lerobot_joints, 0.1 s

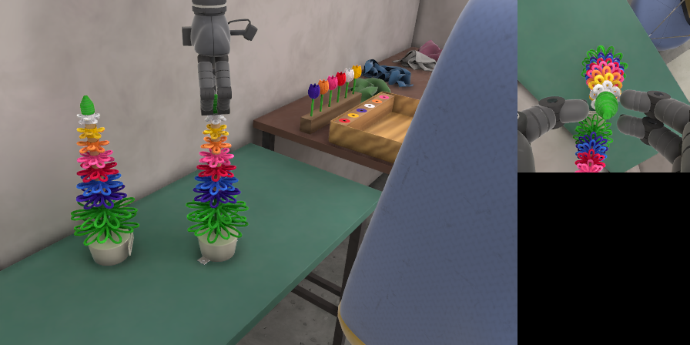R joints 132 11 -111 117 -60 32 44, 577 93 350, -1 -1 -100, -88 47 0, 31, tips 0 -27 159, 15 26 160, -15 26 160. Torso joints 591. Camera -119 553 674, 67 -56 -49, -63 -78 3
{"j1.pos": 132.0, "j2.pos": 11.2, "j3.pos": -111.1, "j4.pos": 117.0, "j5.pos": -60.5, "j6.pos": 31.5, "j7.pos": 44.3, "grip.pos": 20, "thumb_x.pos": 0.0, "thumb_y.pos": -27.4, "thumb_z.pos": 158.7, "index_x.pos": 15.2, "index_y.pos": 26.1, "index_z.pos": 160.0, "middle_x.pos": -15.2, "middle_y.pos": 26.0, "middle_z.pos": 160.1, "t1.pos": 591.0}

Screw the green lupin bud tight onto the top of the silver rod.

{"j1.pos": 133.7, "j2.pos": 10.9, "j3.pos": -113.1, "j4.pos": 117.6, "j5.pos": -57.4, "j6.pos": 31.9, "j7.pos": 21.0, "grip.pos": 21, "thumb_x.pos": 0.0, "thumb_y.pos": -27.7, "thumb_z.pos": 158.8, "index_x.pos": 15.2, "index_y.pos": 26.9, "index_z.pos": 160.0, "middle_x.pos": -15.2, "middle_y.pos": 25.9, "middle_z.pos": 160.1, "t1.pos": 591.4}
